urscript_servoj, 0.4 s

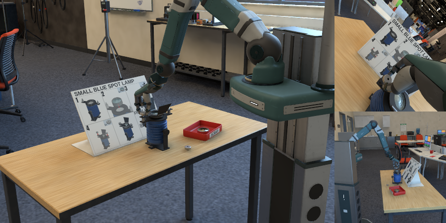R joints 59 46 115 -18 1, 354 -451 180, 1 0 -100, 51 -86 1, 11, tips 14 29 124, 15 65 125, 7 44 63. Torso joints 815. Base. Camera 846 1191 745, -33 -89 -31, -94 35 -2
servoj([1.0210, 0.7960, 2.0036, -0.3120, 0.0146])
rq_move(227)
set_thumb([0.014, 0.029, 0.124])
set_index([0.015, 0.065, 0.125])
set_middle([0.007, 0.044, 0.063])
set_torso([0.815])
set_base([0.000, 0.000, 0.0000])

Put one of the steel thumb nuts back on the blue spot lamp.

servoj([1.0597, 0.8557, 2.1258, -0.6631, 0.7854])
rq_move(255)
set_thumb([0.016, 0.038, 0.122])
set_index([0.017, 0.056, 0.122])
set_base([0.000, 0.000, -0.0003])
